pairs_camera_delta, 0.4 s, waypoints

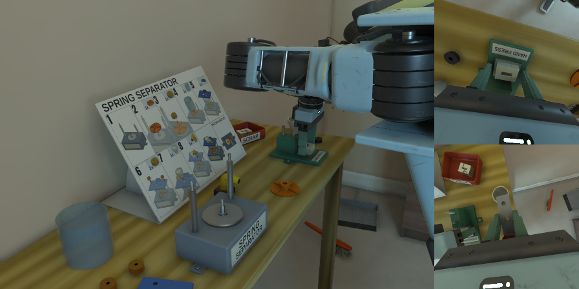R 321 -152 1246, -37 73 58, 52 -35 78, 25. L 252 5 1137, 0 91 42, -51 36 -78, 62. Base. Camera 493, -4 -92 -39

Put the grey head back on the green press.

R: position x=+0 y=-1 z=-1 grip=-6 | L: position x=+0 y=-20 z=-10 rotation rx=+0.3 ry=-0.2 rz=+0.3 | base forward=+0 left=+0 turn_left=+0.0
